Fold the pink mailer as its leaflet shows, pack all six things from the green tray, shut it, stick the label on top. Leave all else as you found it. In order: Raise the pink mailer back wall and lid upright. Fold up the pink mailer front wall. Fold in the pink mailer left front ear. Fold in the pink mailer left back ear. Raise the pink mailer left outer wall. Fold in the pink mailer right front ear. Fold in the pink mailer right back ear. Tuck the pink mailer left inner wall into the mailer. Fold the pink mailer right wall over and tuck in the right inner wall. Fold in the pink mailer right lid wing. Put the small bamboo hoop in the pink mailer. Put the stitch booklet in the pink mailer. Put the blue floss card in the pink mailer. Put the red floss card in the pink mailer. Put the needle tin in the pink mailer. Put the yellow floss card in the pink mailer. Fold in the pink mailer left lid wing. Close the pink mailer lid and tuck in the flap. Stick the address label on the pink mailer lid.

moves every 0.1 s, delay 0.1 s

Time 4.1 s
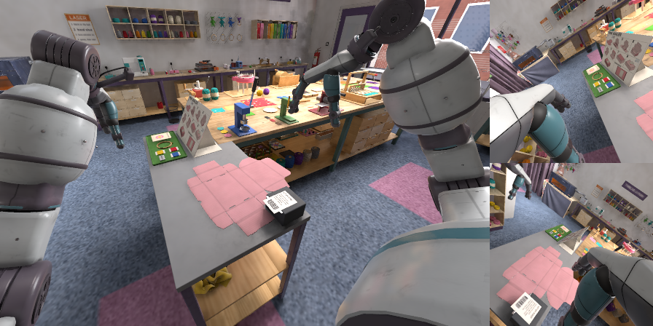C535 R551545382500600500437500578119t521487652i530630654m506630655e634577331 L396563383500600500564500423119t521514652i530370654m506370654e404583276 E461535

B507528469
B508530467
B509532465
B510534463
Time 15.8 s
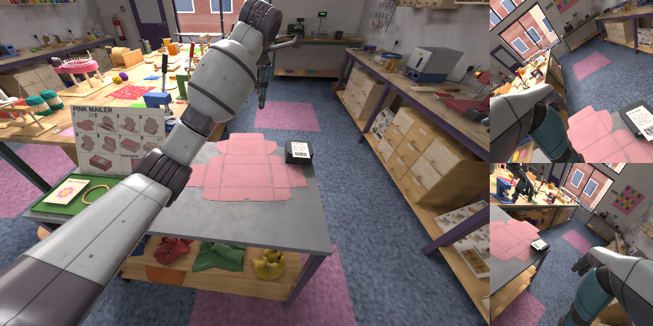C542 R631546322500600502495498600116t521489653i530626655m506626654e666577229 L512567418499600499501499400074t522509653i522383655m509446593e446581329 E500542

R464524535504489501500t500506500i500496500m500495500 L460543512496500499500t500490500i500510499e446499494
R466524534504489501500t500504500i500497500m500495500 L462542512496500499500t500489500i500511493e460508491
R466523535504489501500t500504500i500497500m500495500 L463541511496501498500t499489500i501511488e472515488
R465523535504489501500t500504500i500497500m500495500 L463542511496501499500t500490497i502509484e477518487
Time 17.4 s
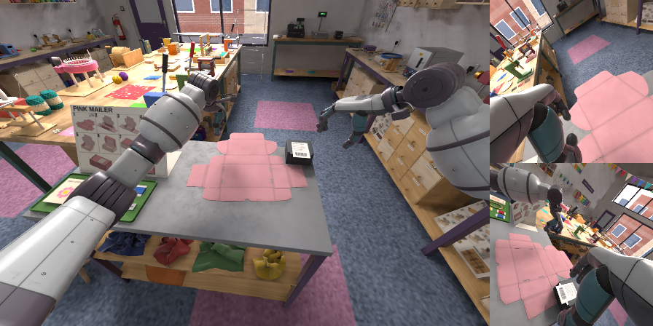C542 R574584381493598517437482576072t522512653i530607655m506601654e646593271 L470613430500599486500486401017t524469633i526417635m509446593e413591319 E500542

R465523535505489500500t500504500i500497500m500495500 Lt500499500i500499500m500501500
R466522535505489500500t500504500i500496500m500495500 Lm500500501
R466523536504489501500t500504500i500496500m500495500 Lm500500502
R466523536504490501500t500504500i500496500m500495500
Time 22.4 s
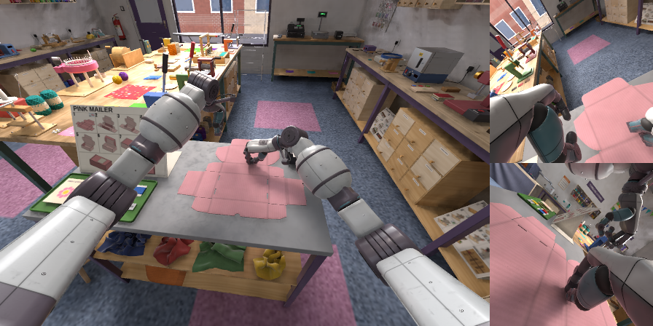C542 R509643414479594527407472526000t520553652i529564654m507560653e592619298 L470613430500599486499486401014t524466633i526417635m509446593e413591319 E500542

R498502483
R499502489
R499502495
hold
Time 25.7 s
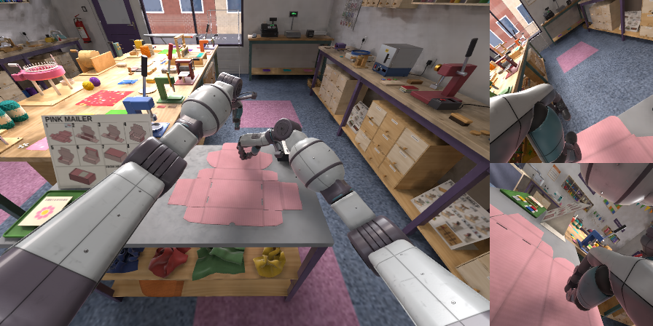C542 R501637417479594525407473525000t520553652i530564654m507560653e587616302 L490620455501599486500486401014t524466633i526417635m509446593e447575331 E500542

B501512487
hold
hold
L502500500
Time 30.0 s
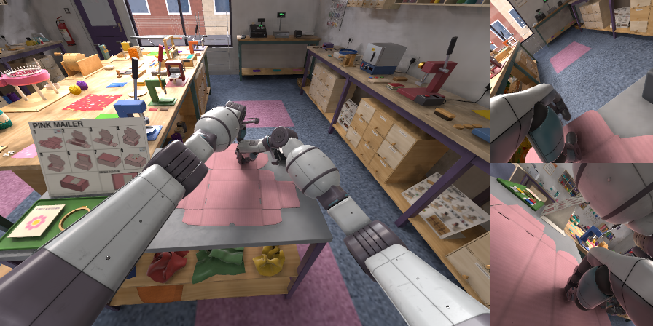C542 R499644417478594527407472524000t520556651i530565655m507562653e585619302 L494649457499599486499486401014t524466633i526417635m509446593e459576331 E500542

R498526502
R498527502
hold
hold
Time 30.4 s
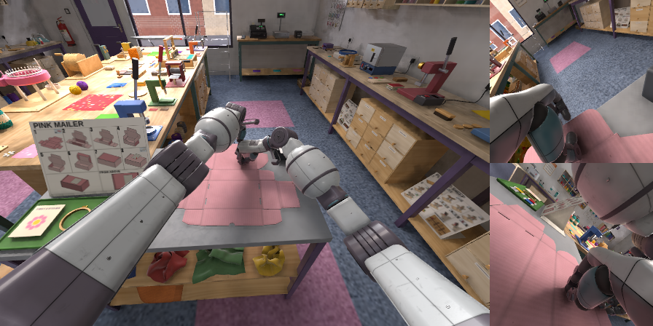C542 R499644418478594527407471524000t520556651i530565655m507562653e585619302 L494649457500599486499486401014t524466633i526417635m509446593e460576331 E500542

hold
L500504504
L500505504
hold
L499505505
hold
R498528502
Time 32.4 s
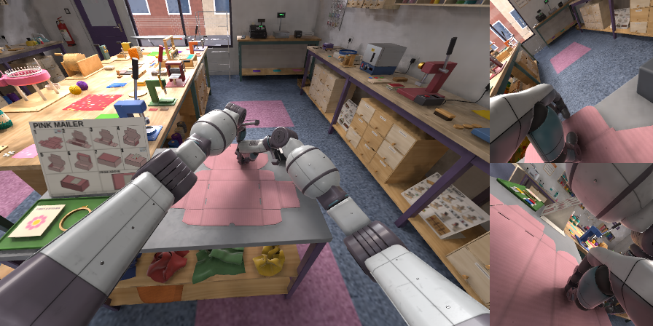C542 R499644417478594527407471524000t520556651i530565655m507562653e585620302 L494649454500599487499487401017t524466634i525412636m509446593e451582330 E500542

L498506495i502512497
L498504496i502514496
L499502497i502516496
L499500498i502519494
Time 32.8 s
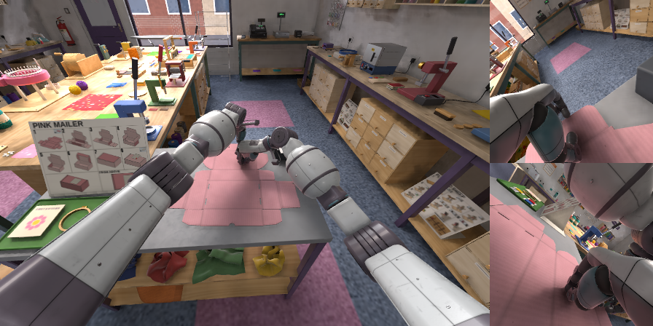C542 R499644417478594527407471524000t520556651i530565655m507562653e585619301 L494648453500599487499487401018t524466634i525409638m509446593e449583329 E500542

L499499497i503520493
L499498497i503522492
L499498496i504523491
L499498495i504524490
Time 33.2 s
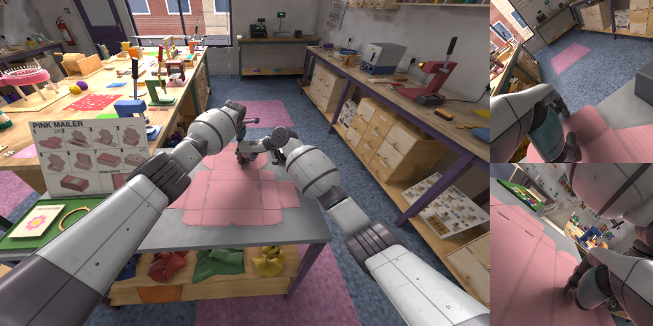C542 R499644417478594527407471524000t520556651i530565655m507562653e585619301 L494645453500599487499487401018t525466634i524409638m509446593e447583329 E500542

L499498494i505525490
L499498493i505525489
L500501492i504524490
L501507493i503521492
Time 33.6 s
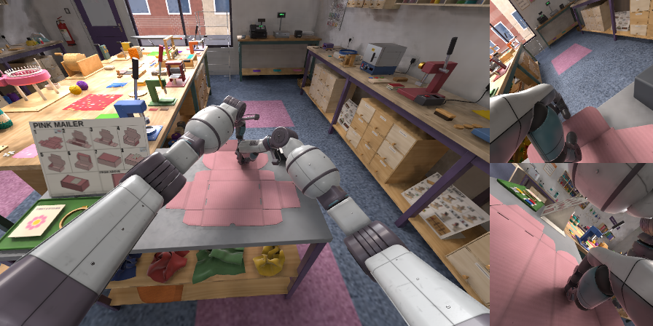C542 R499644417478594527407471524000t520556651i530565655m507562653e585619302 L493640452500599488500488401013t525466634i527419632m509446593e444584329 E500542

Li502514496
Li500504499
Li499499502
Li499496503m500500503
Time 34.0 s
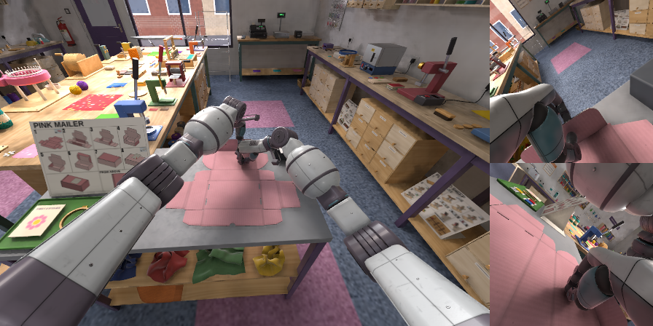C542 R499644417478594527407471524000t520556650i530565655m507562653e585620302 L493640450500599487500487401006t524466634i529433628m509446591e442585329 E500542

Li498493504
R498529502 Li498492504m500500503
Li498490504
Li499492503
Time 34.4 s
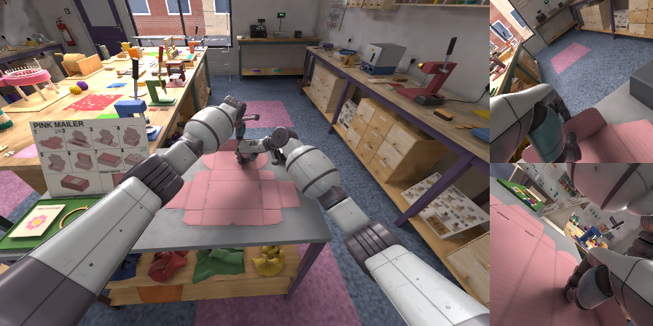C542 R499644417478594527407471524000t520556650i530565655m507562653e585620302 L493640450499599486499486401011t524466634i527425633m509445593e443585329 E500542

hold
L501508502i500497500m500502501
L501505498494500500500
L500502493489500500500
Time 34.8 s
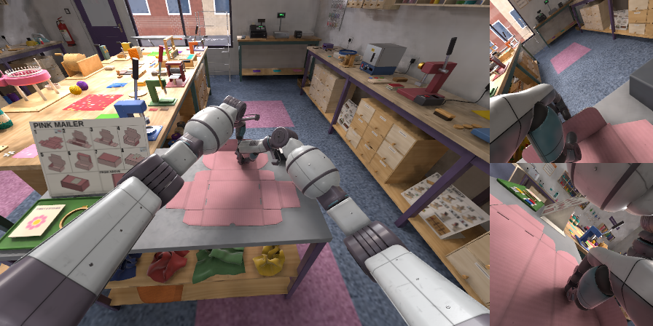C542 R499644417478594527407471524000t520556650i530565655m507562653e585620302 L494641449499599486499486401014t524466634i526417635m509446594e443585329 E500542

L500494487487500499500m500500499
L500495480487500500500i500503500
L499500474488500500500m500499499
L499505473490500500500i500505499
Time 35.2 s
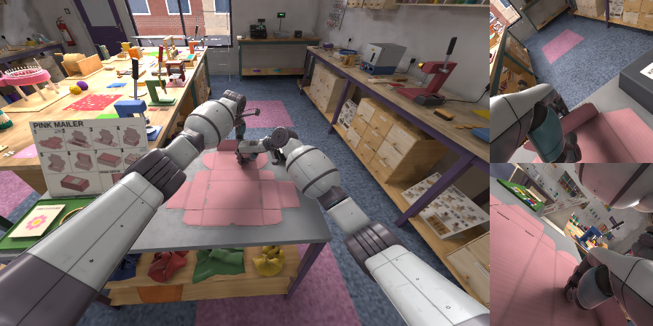C542 R499644417478594527407471524000t520556650i530565655m507562653e585620302 L494637441500595470499470405016t524466634i525414636m509446593e444582330 E500542

L498508482i501505499
L499506496i501506499
L499506514501500500500
L500506529506500500500t499504500i500505498
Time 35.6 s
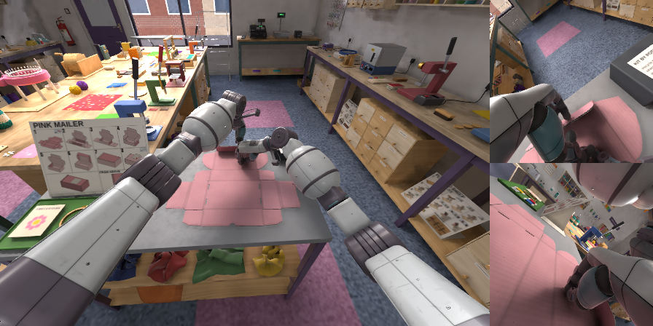C542 R499644417478594528407471524000t520556651i530565655m507562653e585620301 L494637435500593464500464407012t525464633i526417636m509446593e441585329 E500542

L501505534507501500500
L503505531506501500500t500501500i500501500
R498530502 L503504528506500500500
L502504526506500500500t500499500i499499500
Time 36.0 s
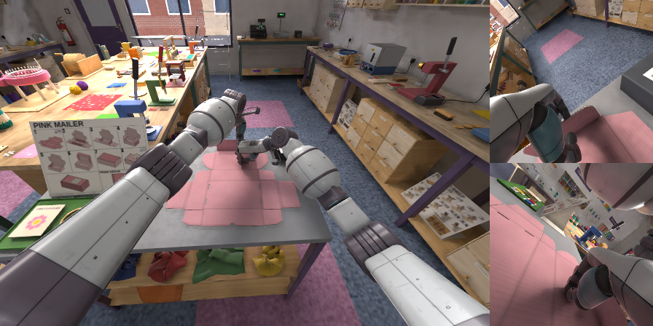C542 R499644417478594527407471524000t520556650i530565655m507562653e585620302 L494637446500596471499471404014t524467633i526420635m509446593e449579331 E500542

L501504519504500500500i500498501
Li500497501
L500505506
hold
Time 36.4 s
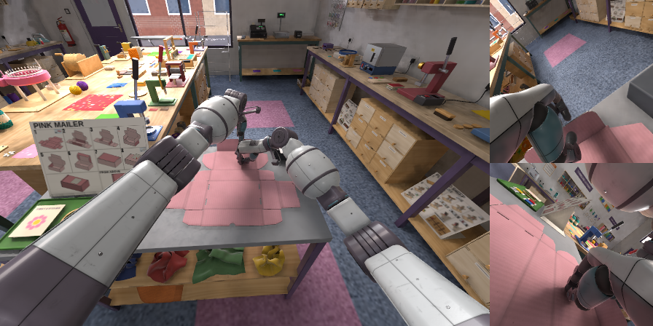C542 R499644417478594527407471524000t520556650i530565655m507562653e585620302 L495637451500597476499476403014t524466633i526418635m509446593e454574332 E500542

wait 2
Lt500501501i499499502m500500501
Lt500507509i499490511m499499512
Lt500521518i500473518m498489535
Lt501534518i502464515m497456555
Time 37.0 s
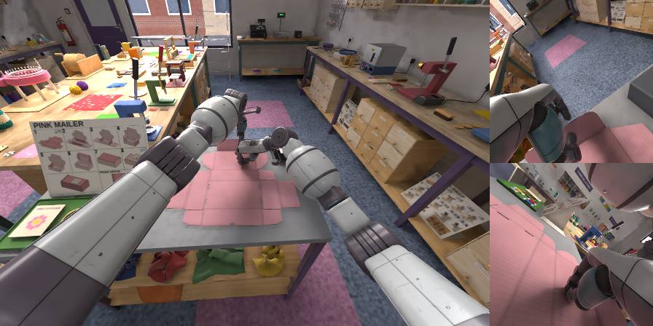C542 R499644417478594527407471524000t520556650i530565655m507562653e585620302 L495637451500597476499476403018t524468636i525414640m508446596e454574332 E500542

Lt499535509i505471506m498430545
Lt498525501i505481499m499438525
Lt497512499m501462504
Lt498506498i501496499m500487499
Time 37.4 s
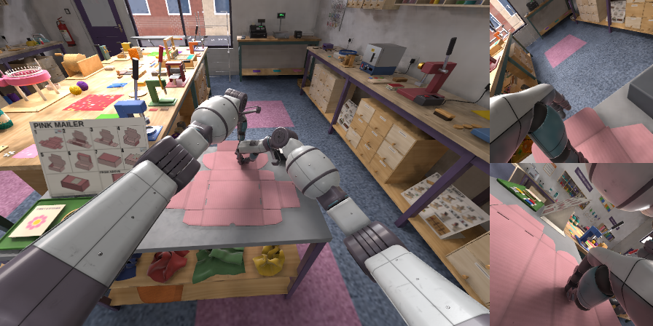C542 R499644418478594527408471524000t520556650i530565655m507562653e585620302 L495637451500597476499476403109t523508653i529374654m505382655e454574333 E500542

Lt499502499m500497499
Lt500501500
hold
hold
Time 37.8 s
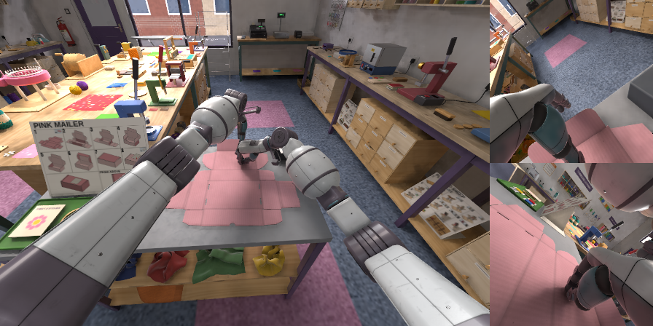C542 R499644417478594527407471524000t520556650i530565655m507562653e585620302 L495637451500597476499476403119t521513652i530370654m506370654e454574332 E500542

R498518502 L498508503499499500500t500497501i500504501m500502501
R498507499497499499500 L497510502499498500500t500494501i500507501m500505500
R500503483494498497500 L497509502500498500500t500491501i500510501m500509500
R503501464491497495500 Lt500490500i500510500m500510500
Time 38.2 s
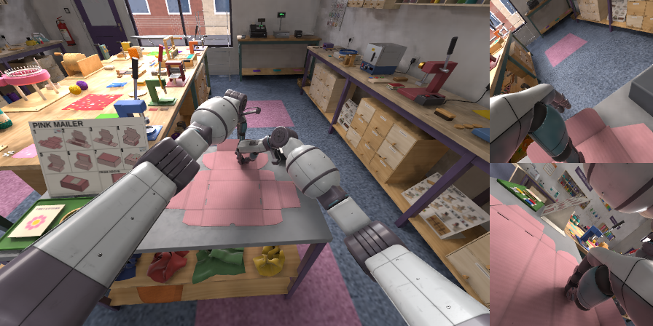C542 R499644416478594526407472524000t520556651i530565655m507562653e585619301 L494639450500597476500476403116t522510653i530375655m506372654e454575331 E500542

R506499451489497493500 L500500498t499490500i500510500m500511500
R507497449488497493500 Lt499490500i500510500m500511500
R506498451488497493500 Lt500489500i500510500m500511500
R505502454488497494500 Lt500489500i500510500m500510500
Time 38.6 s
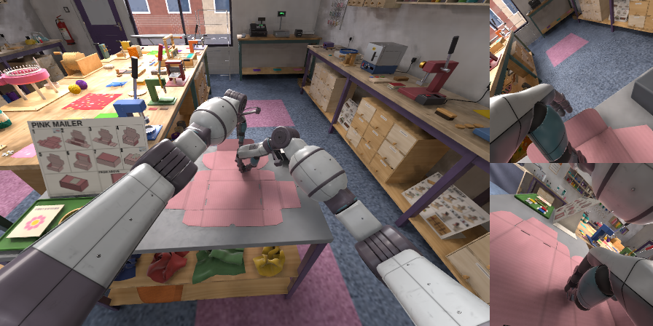C542 R501642399486598513404483524000t520555651i530565655m507561653e592620297 L494638450500597476501476403090t521497653i530388655m506386654e453576331 E500542

R503507462491498496500 Lt500489500i500510500m500510500
R502510469495499498500 Lt500490500i500510500m500511500
R502513474 Lt500490500i500511500m500511500
R501513478 Lt500491500i500511500m500511500
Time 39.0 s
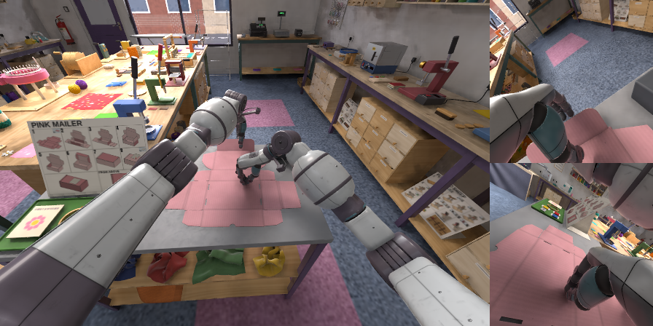C542 R503644382491600502403491523000t520555651i530565655m507561653e598621292 L494639450500597476501476403063t521484653i530402655m506399654e453576330 E500542

R500514486 Lt500491500i500511500m500511500
R500514493 Lt500491500i500511500m500511500
Lt500490500i500506500m500510500
Lt500492500i500504500m500505500
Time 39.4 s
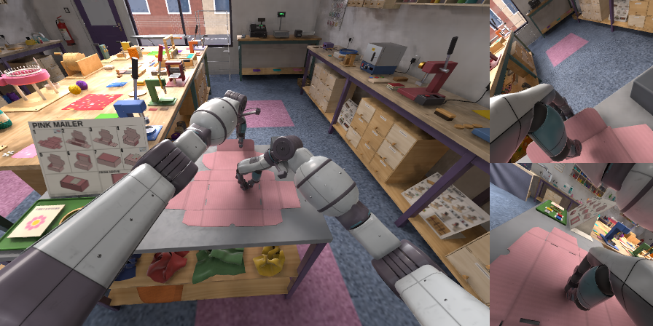C542 R503644378491600502403490523000t520555651i530565655m507561653e600623289 L494639450500597476501476403037t521473653i530416655m506414654e453576331 E500542

Lt500496500m500503500
Lt500499499i500503499m500501500
Lt501492498i500507498m500504499
Lt500498500i500501500m500501500
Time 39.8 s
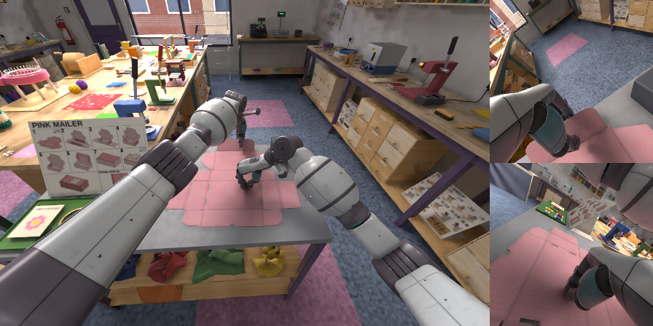C542 R503644377491600502403490523000t520555651i529565655m507561653e600623289 L494639450500597476501476403025t521465653i530420655m506420654e453576331 E500542

Lt500494499i500503499m500501499
Lt499503501i500496501m500498501
hold
hold
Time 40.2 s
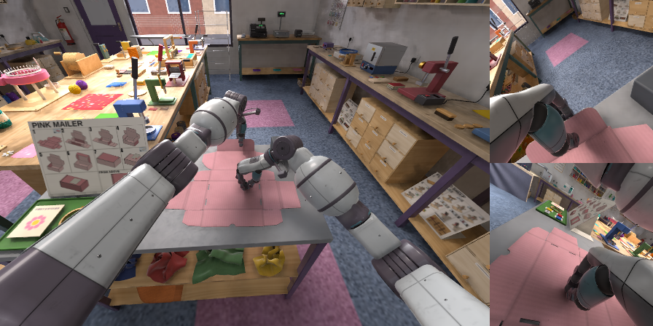C542 R503644377491600502403490523000t520555651i529565655m507561653e600623289 L494639450500597476501476403020t521462653i530422654m506421654e453576331 E500542

L500502502
L500503502
hold
hold
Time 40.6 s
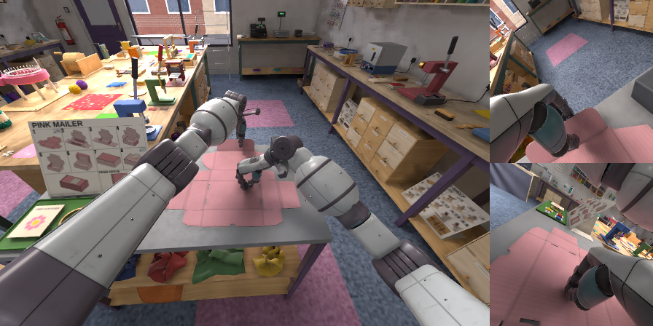C542 R503644377491600502403490523000t520555651i529565655m507561653e600623289 L494640450500597476501476403024t521464653i530420655m506420655e453576331 E500542

hold
Lt500496500i500504500m500504500
Lt500495500i500505500m500506500
Lt500495500i500505500
Lt500495500i500505500m500506500
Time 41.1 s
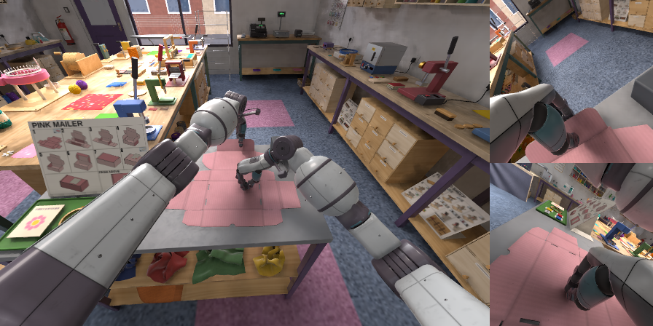C542 R503644377491600502403490523000t520555651i529565655m507561653e600623289 L494640450500597476501476403016t521460653i530424655m506424655e453576331 E500542

Lt500496500i500505500m500506500
Lt500496500i500506500m500506500
Lt500496500i500506500m500506500
Lt500495500i500506500m500505500
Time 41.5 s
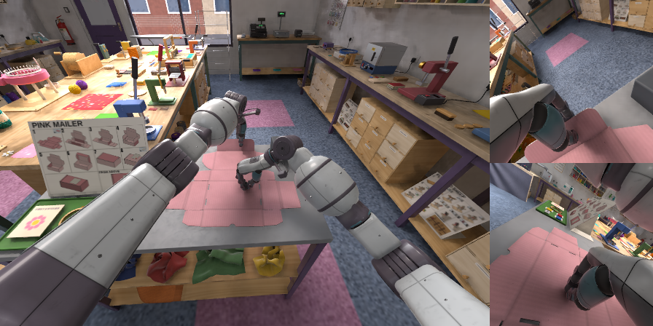C542 R503644377491600502403490523000t520555651i529565655m507561653e600623289 L494640450500597476501476403005t521456653i530430655m506431655e453576331 E500542

Lt500496499i500503499m500501499
Lt501489496i500506497m500502498
Lt502483493i499509495m500504497
Lt502482493i499509496m500505497
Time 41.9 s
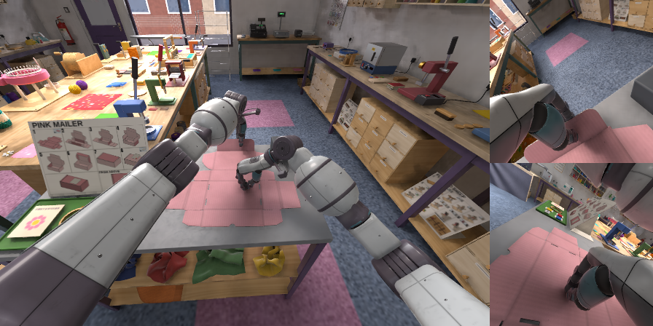C542 R503644378491600502403490523000t520555651i529565655m507561653e600623289 L494640450500597476501476403001t521454653i530433654m506433654e454576331 E500542

Lt502482494i499509497m500506498
Li500509497
hold
Lm501505497
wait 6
R500513497
hold
R500514497
hold
hold
L500491499503500500500
L500481495506500500500e465516495
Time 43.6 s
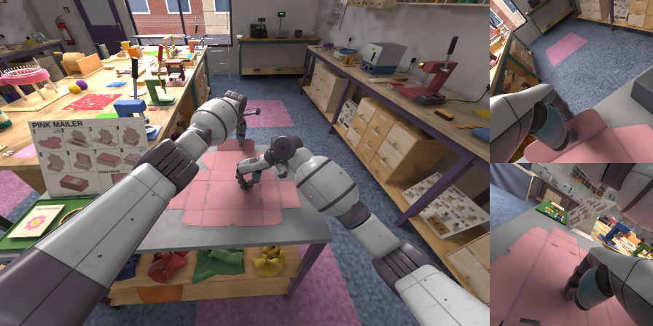C542 R503644378491600502403490523000t520555651i529565655m507561653e600623289 L494640450500597476501476403000t521454653i530434654m506434654e454576331 E500542

L499474492508500500500
L500472490508500500500
R500513497 L500468486510500499500
L500463482513500499500
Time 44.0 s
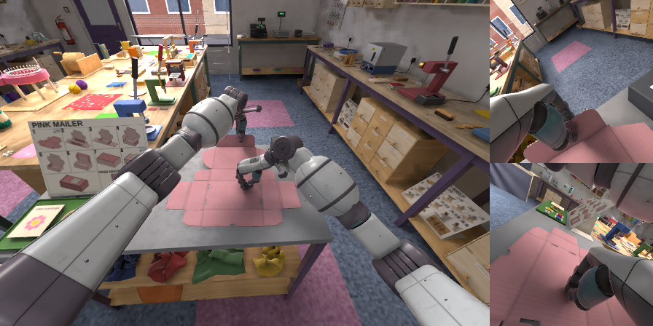C542 R503644377491600502403491523000t520555651i529565655m507561653e601623289 L495630447500599486501486401000t521453653i530434654m506434654e440582328 E500542

L499460476515500500500
L500458472515500500500
L500458467516500500500e461512485
L500460464516500500500e462510484
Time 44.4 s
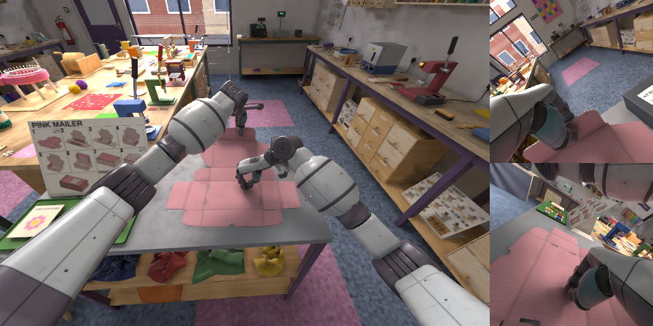C542 R503644377491600502403491523000t520555651i530565655m507561653e600623289 L495614438500600507501507400000t521453653i530434654m506434654e423590323 E500542

L500464460516500500500e465511483
L500468457516500500500e469513482
L500473453516500500500e471515480
L500477451517500500500e473515479
